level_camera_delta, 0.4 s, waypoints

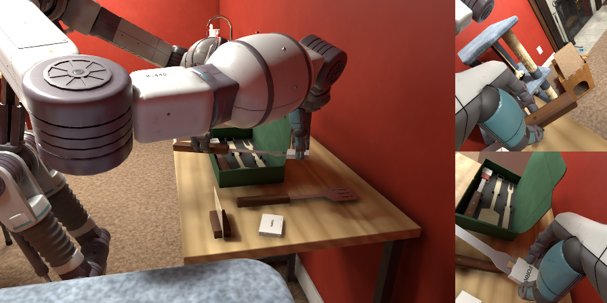R 177 317 783, 2 100 -2, 18 2 98, 32, tips 21 25 153, 29 77 154, 6 76 154. L -66 323 829, -4 99 -10, 30 11 95, 22, tips 23 -32 153, 30 -75 154, 5 -74 154. Base. Camera 502, 0 38 92, 100 1 0

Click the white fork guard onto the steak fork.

R502500500500500500485t503518497i500490497m500494498 L501500500500500500485t501468489i499519492m501511495 B500500500
